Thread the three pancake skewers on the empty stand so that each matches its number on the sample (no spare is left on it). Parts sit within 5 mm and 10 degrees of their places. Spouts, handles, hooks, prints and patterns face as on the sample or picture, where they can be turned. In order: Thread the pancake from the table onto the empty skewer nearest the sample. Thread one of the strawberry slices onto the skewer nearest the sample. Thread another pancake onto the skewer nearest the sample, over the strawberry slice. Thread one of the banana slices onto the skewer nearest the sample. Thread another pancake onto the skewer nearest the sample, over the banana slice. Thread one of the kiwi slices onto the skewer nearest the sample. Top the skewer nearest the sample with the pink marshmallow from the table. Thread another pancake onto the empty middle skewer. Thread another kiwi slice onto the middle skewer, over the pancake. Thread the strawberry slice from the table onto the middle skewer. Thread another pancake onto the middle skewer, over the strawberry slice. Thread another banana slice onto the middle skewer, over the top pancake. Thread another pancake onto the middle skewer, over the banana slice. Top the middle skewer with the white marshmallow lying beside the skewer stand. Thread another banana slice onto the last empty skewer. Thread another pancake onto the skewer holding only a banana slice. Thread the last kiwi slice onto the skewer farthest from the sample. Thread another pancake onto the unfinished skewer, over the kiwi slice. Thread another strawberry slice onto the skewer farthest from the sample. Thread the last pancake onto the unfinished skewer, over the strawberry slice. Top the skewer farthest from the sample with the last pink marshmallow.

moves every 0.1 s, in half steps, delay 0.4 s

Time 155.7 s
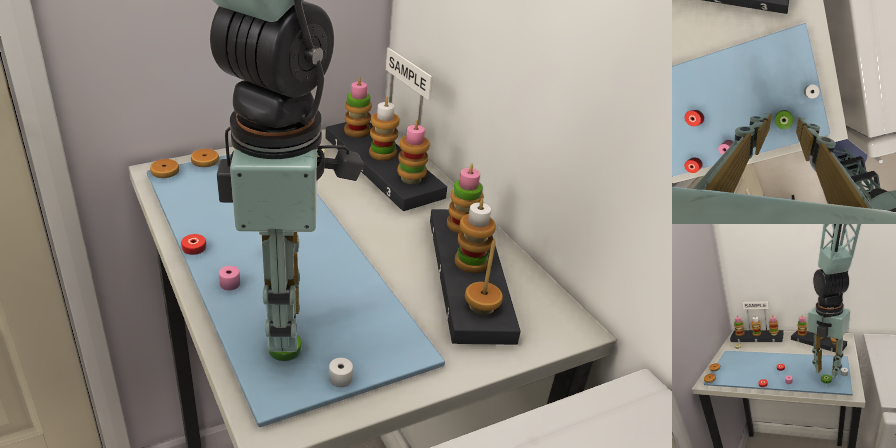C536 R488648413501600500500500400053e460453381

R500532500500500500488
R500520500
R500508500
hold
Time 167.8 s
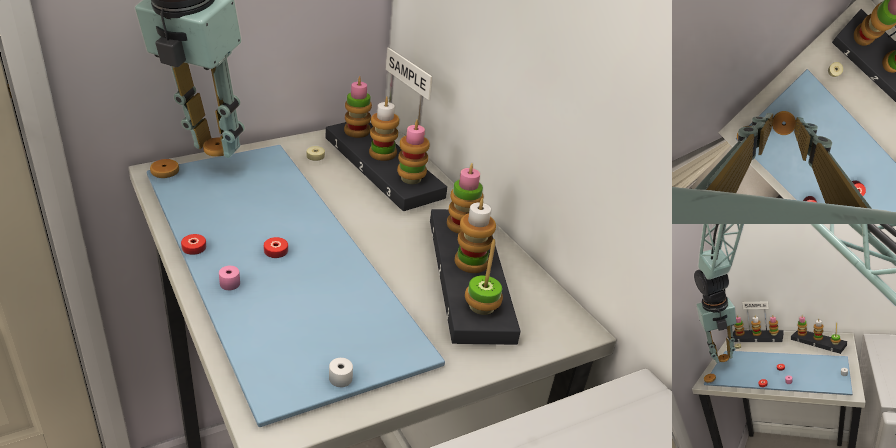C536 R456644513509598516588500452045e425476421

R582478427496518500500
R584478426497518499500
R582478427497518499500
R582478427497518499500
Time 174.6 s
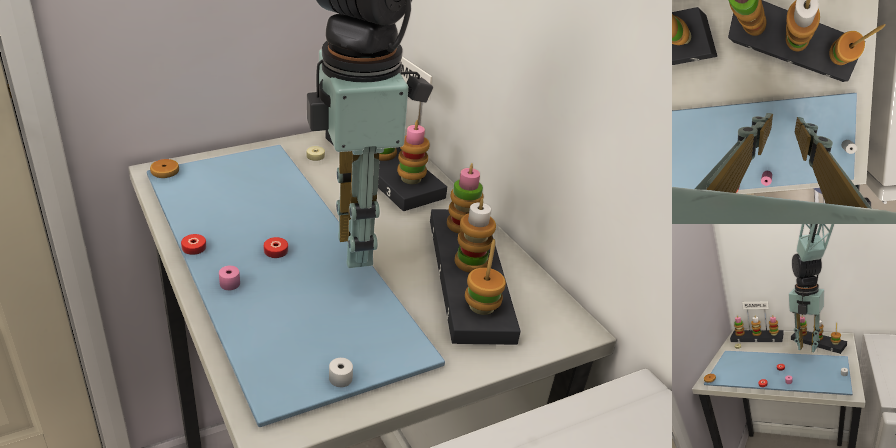C536 R507643447501600500516499401047e464464391

R444510535501508502500
R470504520
R487502509
hold
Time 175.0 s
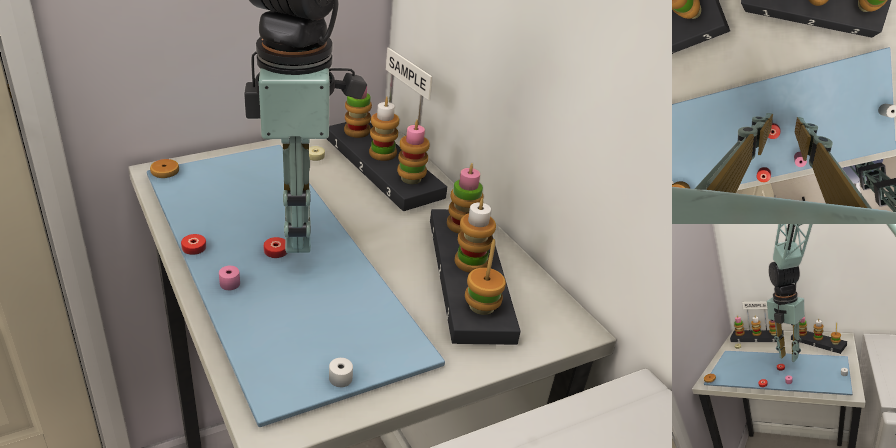C536 R488647458501600499502499400047e453466400

hold
hold
R500514500
R500528500
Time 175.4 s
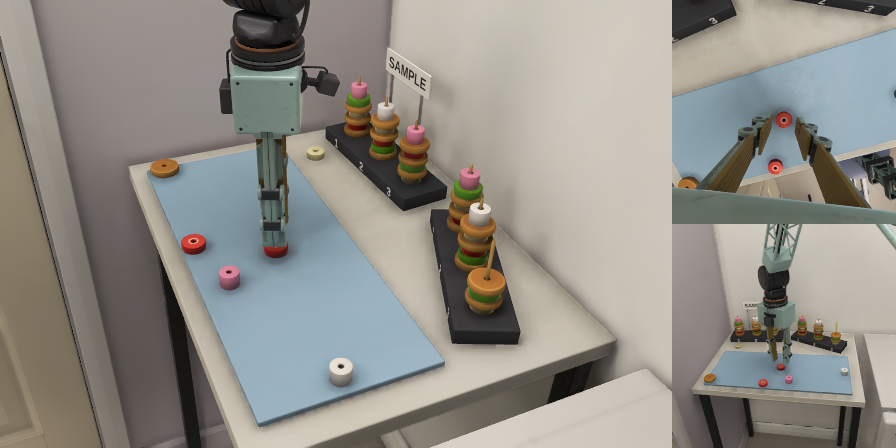C536 R482648462501600499500499400047e448467404

R500538500
R500532500
R500518500
hold
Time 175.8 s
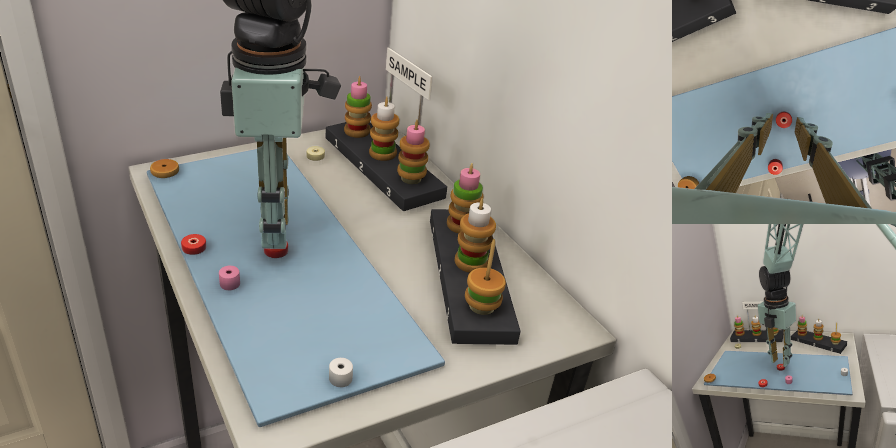C536 R482650462500600500500500400047e449467404

hold
R500500500502500499488
hold
R500502500
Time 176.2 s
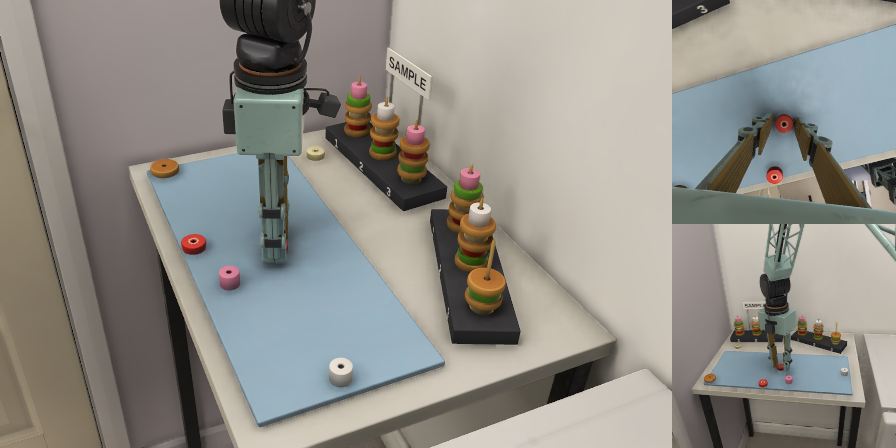C536 R482655462500600499500499400047e450472407

hold
hold
hold
R502478499
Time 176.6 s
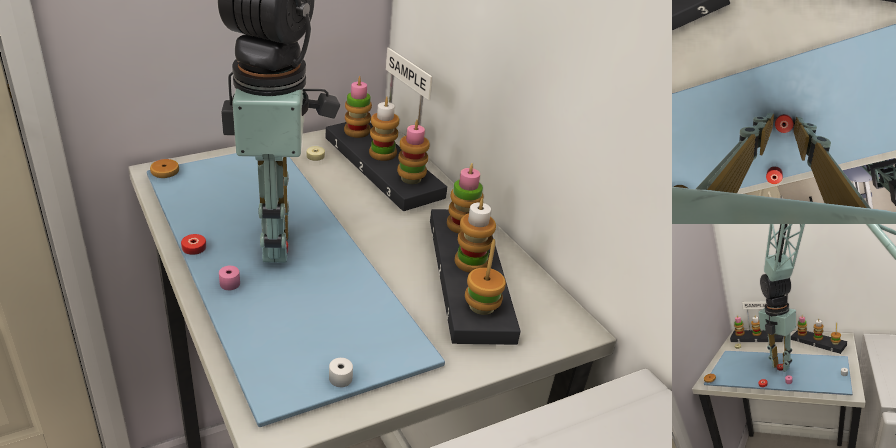C536 R482655462500600500500500400036e450471407

R509456495
R534440483
R562442471
R581450461
R589454459
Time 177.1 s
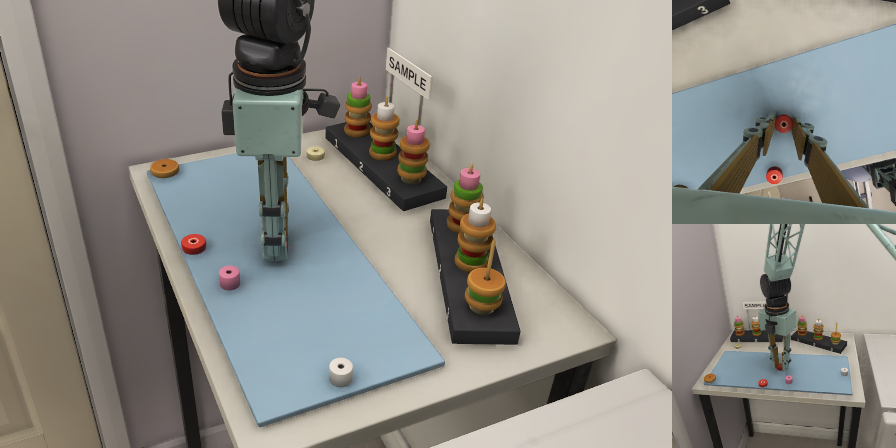C536 R482655462500600500500500400035e450470406

R593460458498500501500
R594460455
R592460456
R592460456
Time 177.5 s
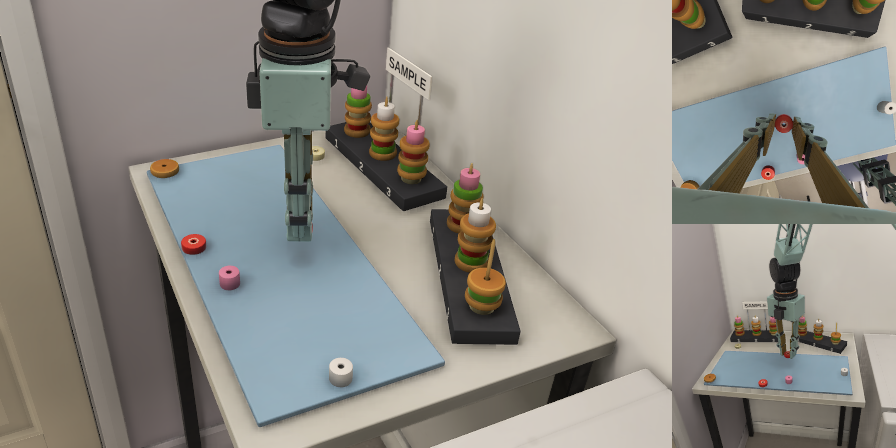C536 R493642457501600501500501400035e454463397

R593462458
R593462458
R595464457
R594468455
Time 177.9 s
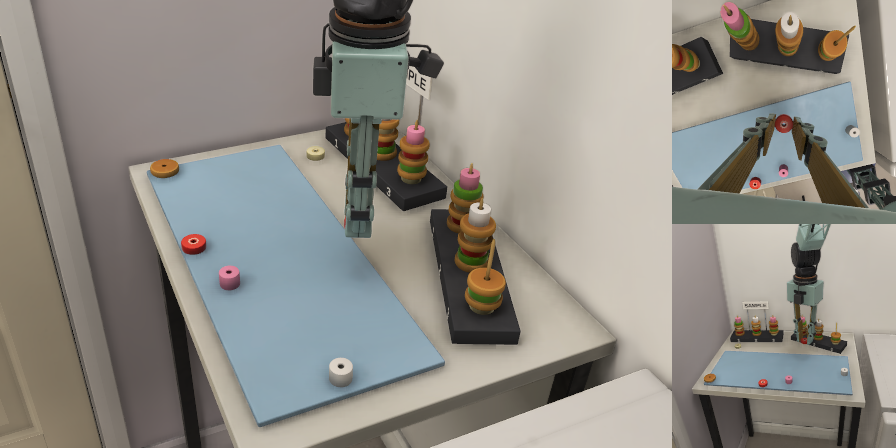C536 R513633448499600501500501400035e464460387

R588478458
R578490463
R556498474
R535502485
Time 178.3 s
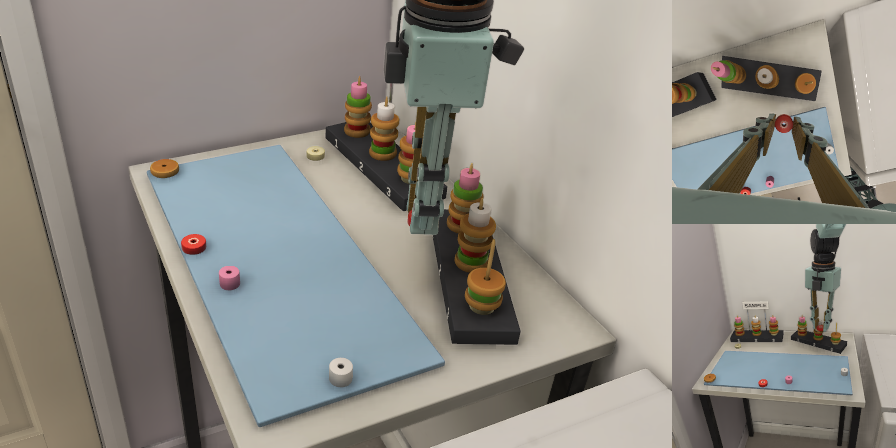C536 R533625438499600501500501400035e472459378

R517500494
hold
hold
hold
